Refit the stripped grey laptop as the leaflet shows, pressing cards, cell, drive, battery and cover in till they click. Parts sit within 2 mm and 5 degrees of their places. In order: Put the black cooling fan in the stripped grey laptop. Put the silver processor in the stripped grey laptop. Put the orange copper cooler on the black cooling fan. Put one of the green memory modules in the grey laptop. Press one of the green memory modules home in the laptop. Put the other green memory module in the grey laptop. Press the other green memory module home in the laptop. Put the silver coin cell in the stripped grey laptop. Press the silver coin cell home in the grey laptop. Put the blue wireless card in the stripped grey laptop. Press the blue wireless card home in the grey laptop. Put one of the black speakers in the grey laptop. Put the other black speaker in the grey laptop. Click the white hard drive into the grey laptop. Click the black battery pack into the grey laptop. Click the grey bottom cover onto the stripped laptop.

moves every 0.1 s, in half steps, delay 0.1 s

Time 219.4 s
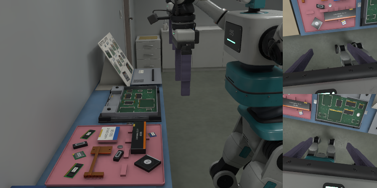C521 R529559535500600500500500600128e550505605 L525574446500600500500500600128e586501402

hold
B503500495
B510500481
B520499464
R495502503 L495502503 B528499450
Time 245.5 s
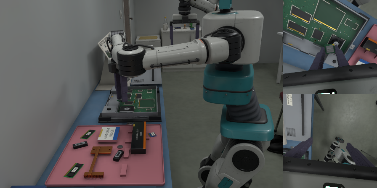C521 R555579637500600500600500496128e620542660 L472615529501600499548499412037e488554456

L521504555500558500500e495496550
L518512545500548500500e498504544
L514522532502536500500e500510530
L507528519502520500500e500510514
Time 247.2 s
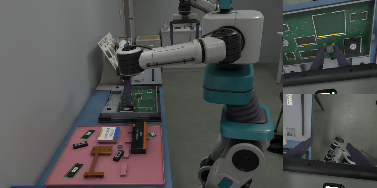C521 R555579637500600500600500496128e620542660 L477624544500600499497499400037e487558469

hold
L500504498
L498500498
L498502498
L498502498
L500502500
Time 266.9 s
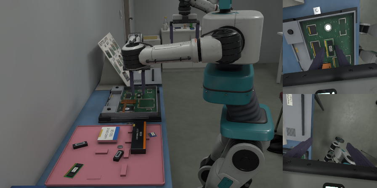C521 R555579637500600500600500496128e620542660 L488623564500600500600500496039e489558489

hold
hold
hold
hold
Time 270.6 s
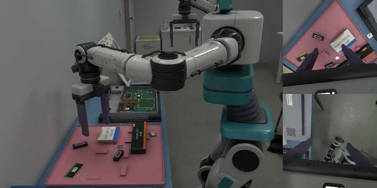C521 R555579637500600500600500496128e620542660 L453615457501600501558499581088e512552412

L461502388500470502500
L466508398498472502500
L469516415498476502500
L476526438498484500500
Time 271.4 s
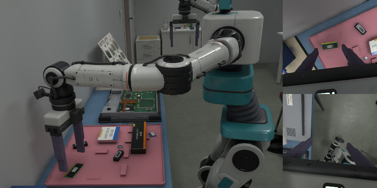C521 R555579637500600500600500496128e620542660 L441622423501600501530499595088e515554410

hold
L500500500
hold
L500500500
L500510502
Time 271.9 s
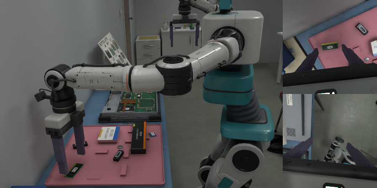C521 R555579637500600500600500496128e620542660 L441623423500600501530499595088e515554410

L498520502
L498526502
L498524500
L500518500498498502500
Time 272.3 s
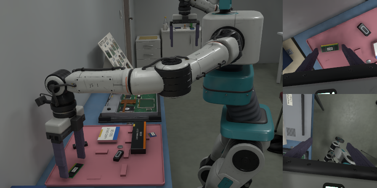C521 R555579637500600500600500496128e620542660 L441628424500600501530499595088e515555410

L500512500
L500506500500500500500
hold
hold
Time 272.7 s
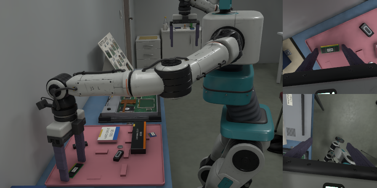C521 R555579637500600500600500496128e620542660 L441630424500600500529500596088e515556410

L500500500500500500477
hold
hold
hold
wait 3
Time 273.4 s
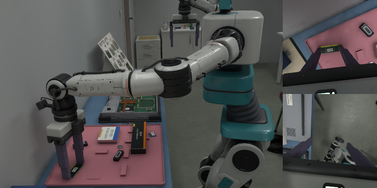C521 R555579637500600500600500496128e620542660 L441630424500600500529500596069e515556410

hold
L500490500
L500478500e500484498
L500462502e502484498
L501450506e502490498
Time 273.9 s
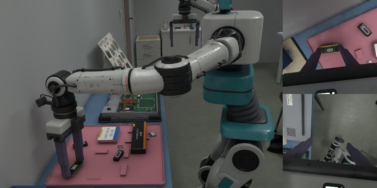C521 R555579637500600500600500496128e620542660 L441626424500600500529500596069e515554410

L507450521e500488498
L510454542500498500500
L517468569500496500500
L524484592502494498500
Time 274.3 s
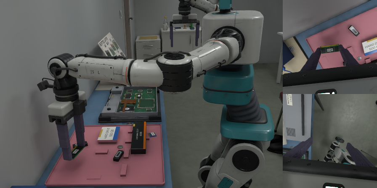C521 R555579637500600500600500496128e620542660 L442616430499600500528501596069e515552410

L529494609502494498500
L530500617500494498500
L530500619500494498500
L530500617502494498500
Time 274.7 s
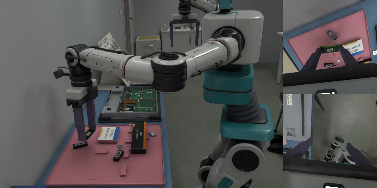C521 R555579637500600500600500496128e620542660 L448615455500600499523501597069e512552412

L530500617e465498538
L530500617502494500500
L528500619502492500500
L528502617502494498500
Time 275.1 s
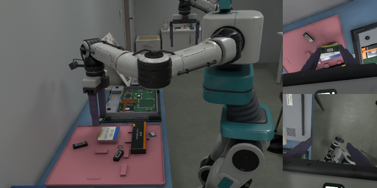C521 R555579637500600500600500496128e620542660 L455614481499600500519500598069e504553421

L530500617502494498500
L530500617500494500500
L530500617500494500500e463498582
L528500617502494500500
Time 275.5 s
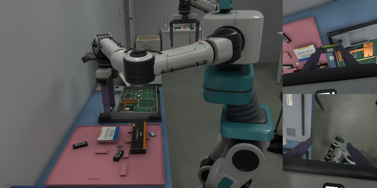C521 R555579637500600500600500496128e620542660 L461615507500600500514500599069e494555437

L528498617502494500500
L530500617502494500500
L530500619502494502500
L528500617502494502500
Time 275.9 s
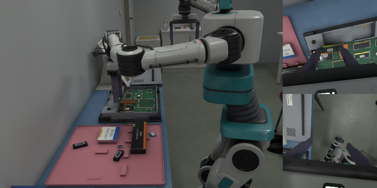C521 R555579637500600500600500496128e620542660 L468615533500600500509500600069e487555458

L529500613500494500500e501494607
L526504607500494500500e509490598
L520514588502496502500
L515522565
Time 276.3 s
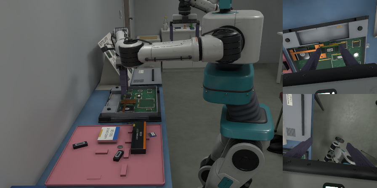C521 R555580637500600500600500496128e620542660 L474615557500600499505501600069e487554482

L509528536502498500500
L504532515
L501526504
L500516500
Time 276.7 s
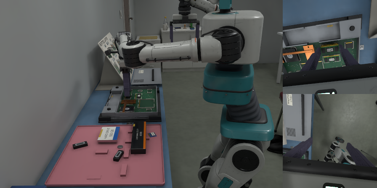C521 R555579637500600500600500496128e620542660 L475622564500600500503500600069e489557491

L500508500
hold
L500500500
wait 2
L498502500
L498506500
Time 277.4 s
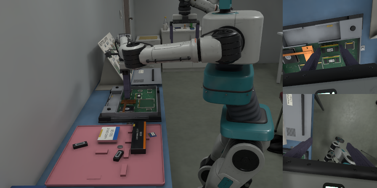C521 R555579637500600500600500496128e620542660 L475623564500600500504500600069e489558490

hold
L500504500
L500504500
L500506500
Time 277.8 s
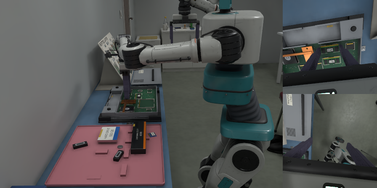C521 R555579637500600500600500496128e620542660 L475624564500600500504500600069e490559490

hold
hold
L500502500502500500510
hold
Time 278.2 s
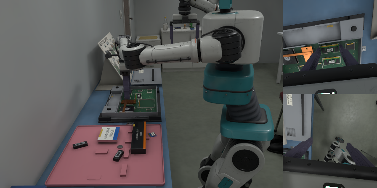C521 R555579637500600500600500496128e620542660 L475625564500600500504500600069e490559491

L500502500500500500500
hold
hold
hold
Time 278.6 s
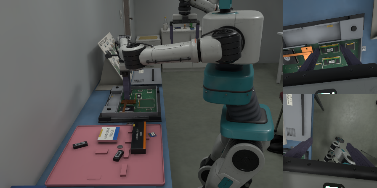C521 R555579637500600500600500496128e620542660 L475625564500600500504500600079e490559490

L500496500
L500488500
L500486500500500500467
L500492500
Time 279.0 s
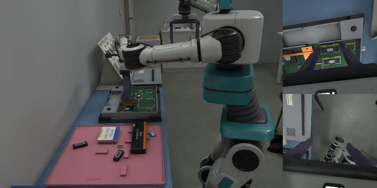C521 R555579637500600500600500496128e620542660 L475624564500600500504500600079e489559490

hold
hold
hold
hold
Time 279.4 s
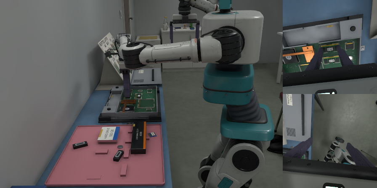C521 R555579637500600500600500496128e620542660 L475623564500600500504500600046e489558490

L500504500
L500512500
L500518500
L500524500
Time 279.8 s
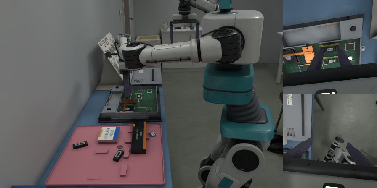C521 R555579637500600500600500496128e620542660 L475624564500600500504500600046e490559490

L500520500
L500502500
L500494500
hold
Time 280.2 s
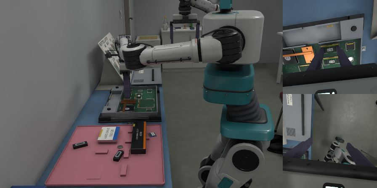C521 R555580637500600500600500496128e620542660 L475624564500600500504500600046e490559490

L500494500
hold
hold
L500492500
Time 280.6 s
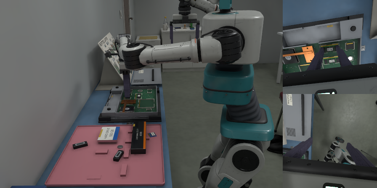C521 R555579637500600500600500496128e620542660 L475623564500600500504500600046e490559490

L500480498
L500470486
L498466467500502500484e490482468
L498472439500504500500e486486440
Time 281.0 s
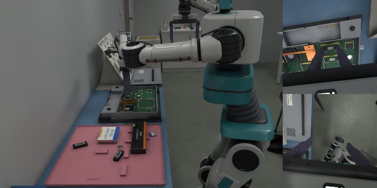C521 R555579637500600500600500496128e620542660 L475618562500600500504500600046e488556487

L498480415500504500500e486490413
L498490395500504498500e490496394
L498498383498506498500
L499500377498506498500
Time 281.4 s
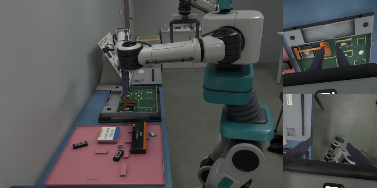C521 R555579637500600500600500496128e620542660 L475615546499600501506499600030e486555471

L497502376498506498500
L497502376498506498500
L497502376498506500500
L499500377498506500500
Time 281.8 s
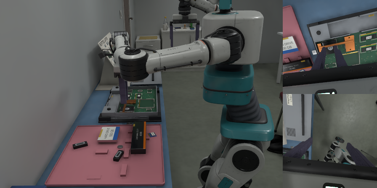C521 R555579637500600500600500496128e620542660 L474615519499600501511499599030e491556445

L499500377498506498500e557488395
L497500376498506498500
L497502378
L499502379498504500500
